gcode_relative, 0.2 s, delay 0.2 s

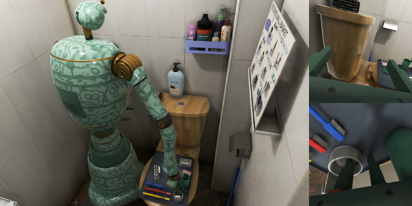R 22 -543 27, -2 -35 -94, 100 -9 1, 26. L 262 5 237, 46 -89 0, -89 -46 -1, 106. Base. Camera -608 -885 1228, 64 49 -60, 56 -83 -7

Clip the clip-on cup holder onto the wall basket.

T1 G91 G1 X0.0 Y0.2 Z-0.3 A-0.1 B0.2 C0.0 S6.7
